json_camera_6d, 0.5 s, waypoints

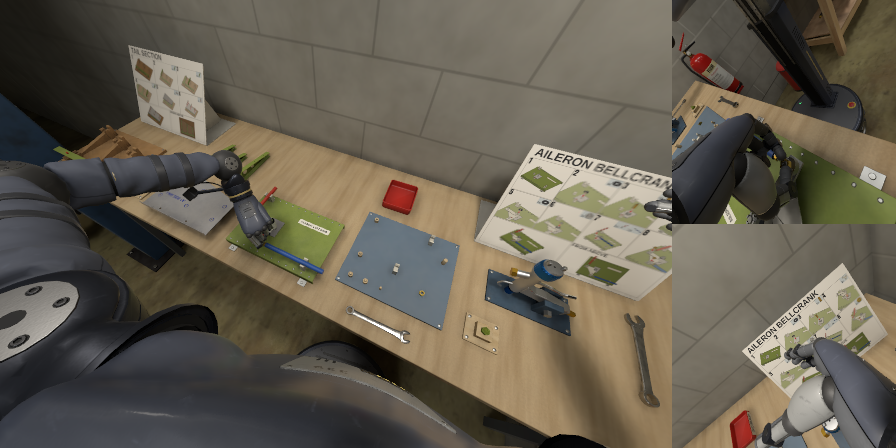R 486 -32 329, -49 -38 78, 87 -16 47, 96, tips 15 -12 123, 21 106 124, 4 106 125, -13 107 122, -28 104 102. L -228 47 657, 1 56 83, -51 -71 48, 3, tips 18 -33 107, 18 -57 108, 7 -45 63, -10 -42 56, -22 -42 51. Base. Head 17 56. Camera 613, 0 -56 -83
{"right": {"position": [0.486, -0.032, 0.329], "rotation": [0.049, -0.910, -0.412, 0.869, -0.164, 0.466], "gripper": 0.096, "thumb": [0.015, -0.012, 0.123], "index": [0.021, 0.106, 0.124], "middle": [0.004, 0.106, 0.125], "ring": [-0.013, 0.107, 0.122], "little": [-0.028, 0.104, 0.102]}, "left": {"position": [-0.228, 0.047, 0.657], "rotation": [-0.859, 0.427, -0.282, -0.511, -0.710, 0.484], "gripper": 0.003, "thumb": [0.018, -0.033, 0.107], "index": [0.018, -0.057, 0.108], "middle": [0.007, -0.045, 0.063], "ring": [-0.010, -0.042, 0.056], "little": [-0.022, -0.042, 0.051]}, "base": [0.000, 0.000, 0.000], "head": [0.293, 0.972]}

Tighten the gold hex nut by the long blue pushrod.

{"right": {"position": [0.486, -0.031, 0.329], "rotation": [0.049, -0.910, -0.412, 0.869, -0.164, 0.467], "gripper": 0.096, "thumb": [0.015, -0.012, 0.123], "index": [0.021, 0.106, 0.124], "middle": [0.004, 0.106, 0.125], "ring": [-0.013, 0.107, 0.122], "little": [-0.028, 0.104, 0.102]}, "left": {"position": [-0.229, 0.047, 0.658], "rotation": [-0.971, 0.196, -0.134, -0.237, -0.803, 0.546], "gripper": 0.006, "thumb": [0.018, -0.030, 0.107], "index": [0.018, -0.060, 0.108], "middle": [0.007, -0.044, 0.063], "ring": [-0.010, -0.042, 0.056], "little": [-0.022, -0.042, 0.051]}, "base": [0.000, 0.000, 0.000], "head": [0.294, 0.972]}
